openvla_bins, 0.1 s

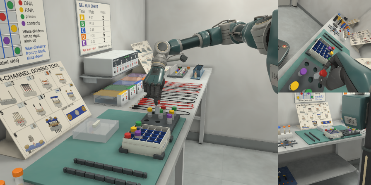R 76 35 989, 1 96 28, -35 27 -90, 7, tips 15 31 124, 15 63 125, 7 44 67, -10 40 59, -21 39 54. Camera 439, -2 -96 -28

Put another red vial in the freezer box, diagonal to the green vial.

120 128 112 128 128 128 0 128 128 128 128 128 128 128 128 128 128 128 128 128 128 128
